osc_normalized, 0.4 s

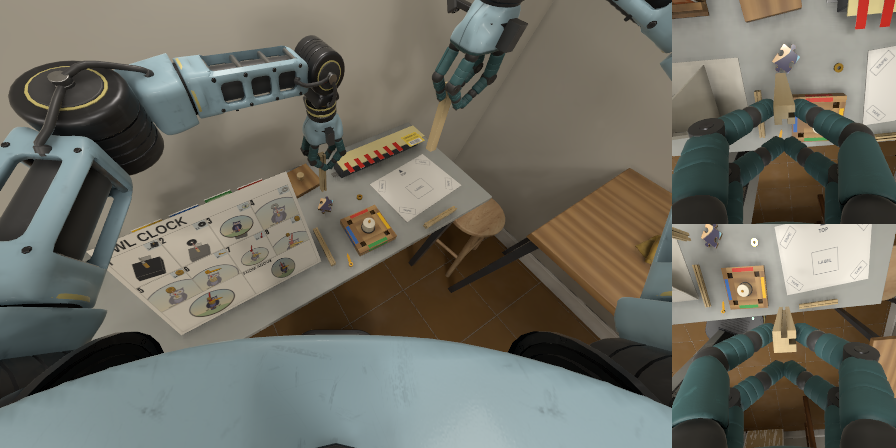R 533 -221 425, 0 0 -100, 41 -91 0, 10, tips 18 -13 131, 19 14 131, -19 6 128, -19 -6 128. L 543 28 254, 3 0 -100, 41 -91 1, 10, tips 19 13 131, 19 -14 130, -19 -6 128, -19 6 128. Base. Head 0 60. Camera 122 -1 669, 50 0 -87, 0 -100 0

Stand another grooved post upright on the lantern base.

[0.001, -0.003, -0.001, 0.000, 0.000, 0.000, 1.00, -0.001, 0.012, -0.001, 0.000, -0.019, -0.008, 0.000, -0.019, -0.007, 0.000, 0.018, -0.007, -0.280, -0.361, -0.247, -0.006, -0.013, 0.000, 1.00, 0.000, 0.000, 0.000, 0.000, 0.000, 0.000, 0.000, 0.000, 0.000, 0.000, 0.000, 0.000, 0.000, 0.000, 0.000, 0.000, 0.000]
